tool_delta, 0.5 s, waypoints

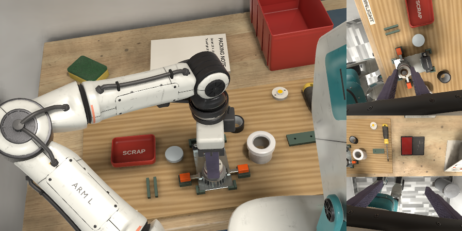R 368 608 493, 0 100 0, 100 0 -6, 128. L -4 803 531, 0 100 0, 2 1 100, 37. Camera 871, -8 77 64, 99 11 0

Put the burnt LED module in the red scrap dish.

R500500500500500500500 L500500503500500500515
